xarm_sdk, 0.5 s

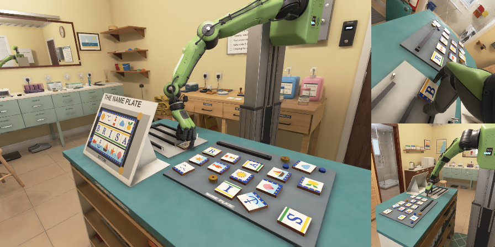R -30 -624 28, -14 -13 -98, 98 14 -16, 42, tips 15 7 124, 15 86 125, 6 43 74, -10 40 66. Base. Camera 625 -1031 367, -80 51 -32, 55 84 -3
arm.set_servo_cartesian([-30.0, -624.0, 28.3, -171.0, 6.1, 99.3])
arm.set_gripper_position(375)
arm.move_thumb(14.7, 7.3, 124.2)
arm.move_index(14.6, 85.7, 125.2)
arm.move_middle(6.3, 43.5, 74.2)
arm.move_ring(-9.8, 40.0, 66.1)
base.move(0.0, 0.0, 0.0)

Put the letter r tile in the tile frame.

arm.set_servo_cartesian([-47.0, -626.3, 29.2, -168.9, 6.3, 99.4])
arm.set_gripper_position(374)
arm.move_thumb(14.8, 7.1, 124.2)
arm.move_index(15.1, 85.3, 125.2)
arm.move_middle(6.3, 43.5, 73.9)
arm.move_ring(-9.8, 39.9, 66.0)
